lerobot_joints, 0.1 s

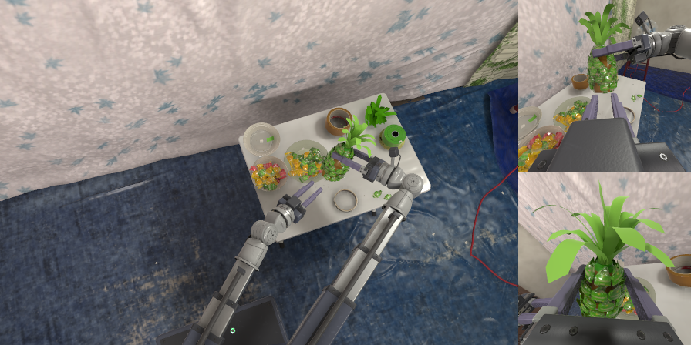R joints 55 125 125 79 -93 127, 605 -564 232, 78 60 -19, 39 -70 -60, 69. L joints -48 74 87 41 -25 -38, 526 -449 203, 41 -86 -31, -88 -46 10, 23. Torso joints 289. Camera 209 -150 1457, 32 -11 -94, -32 -95 0
{"right_j1.pos": 55.4, "right_j2.pos": 125.3, "right_j3.pos": 125.2, "right_j4.pos": 79.0, "right_j5.pos": -92.7, "right_j6.pos": 127.0, "right_grip.pos": 86, "left_j1.pos": -47.6, "left_j2.pos": 73.6, "left_j3.pos": 87.0, "left_j4.pos": 41.4, "left_j5.pos": -24.6, "left_j6.pos": -37.8, "left_grip.pos": 29, "t1.pos": 288.6}

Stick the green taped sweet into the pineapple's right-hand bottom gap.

{"right_j1.pos": 55.4, "right_j2.pos": 125.3, "right_j3.pos": 125.3, "right_j4.pos": 79.0, "right_j5.pos": -92.8, "right_j6.pos": 127.1, "right_grip.pos": 36, "left_j1.pos": -47.4, "left_j2.pos": 70.5, "left_j3.pos": 83.7, "left_j4.pos": 42.9, "left_j5.pos": -24.2, "left_j6.pos": -39.6, "left_grip.pos": 29, "t1.pos": 288.6}
